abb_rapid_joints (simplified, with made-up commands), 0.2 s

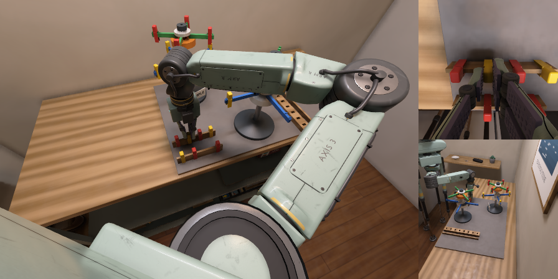R joints 31 106 -85 124 -74 85 54, 553 214 71, 0 0 -100, 63 -77 0, 12. Torso joints 598. Base. Camera 225 24 538, 56 19 -81, 33 -95 0
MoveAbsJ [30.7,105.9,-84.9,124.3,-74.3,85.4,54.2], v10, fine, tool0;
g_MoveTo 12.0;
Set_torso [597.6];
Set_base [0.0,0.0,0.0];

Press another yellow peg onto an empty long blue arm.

MoveAbsJ [30.8,106.2,-84.2,124.1,-73.6,85.8,54.0], v20, fine, tool0;
g_MoveTo 0.1;
